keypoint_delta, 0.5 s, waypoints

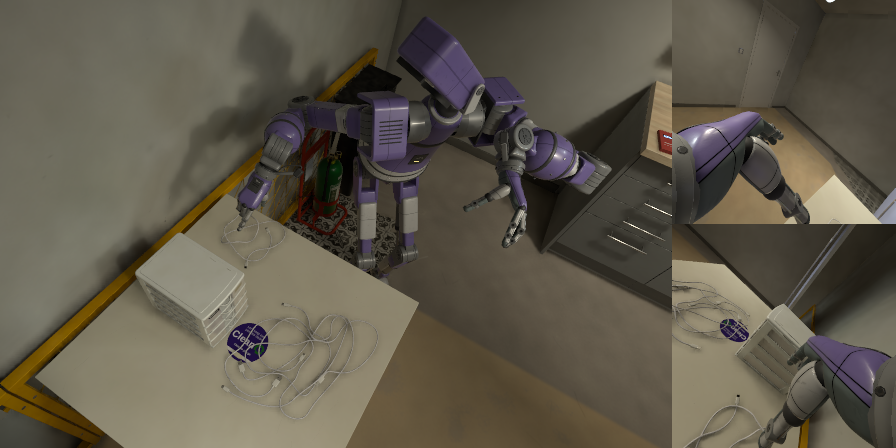R -136 1005 744, -16 99 0, -48 -7 -87, 72, tips 15 -12 123, 15 106 124, 6 44 74, -10 40 66. L 442 733 565, -64 57 -51, -62 1 79, 96, tips 15 12 123, 21 -106 124, 4 -106 125, -13 -107 122. Camera 1231, 9 80 59, 99 -12 0

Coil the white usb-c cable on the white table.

R500495497499501495498501506t500500500i500500500m500500500r500500500 L500500500
